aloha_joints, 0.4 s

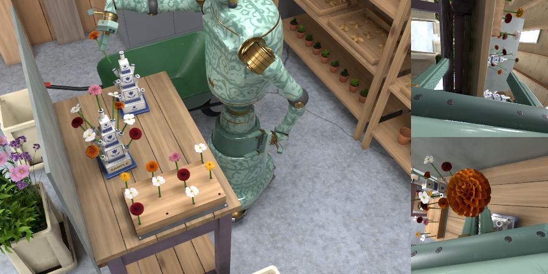R joints 66 45 -37 100 102 -91 59, 578 -208 1197, 53 50 -68, 29 -87 -41, 5. L joints -38 10 -23 56 -8 114 -147, 80 264 783, 97 15 17, -15 -13 98, 110. Torso joints 398. Base. Camera 751 1386 2330, -25 -61 -75, -91 40 -3
[-0.661, 0.178, -0.400, 0.975, -0.132, 1.981, -2.571, 1.00, 1.147, 0.785, -0.639, 1.753, 1.779, -1.596, 1.025, 0.05, 0.398, 0.000, 0.000, 0.000]

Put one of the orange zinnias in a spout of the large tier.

[-0.662, 0.179, -0.400, 0.978, -0.132, 1.981, -2.571, 1.00, 0.901, 0.831, -0.486, 1.611, 1.884, -1.471, 0.578, 0.06, 0.397, 0.000, 0.000, 0.000]
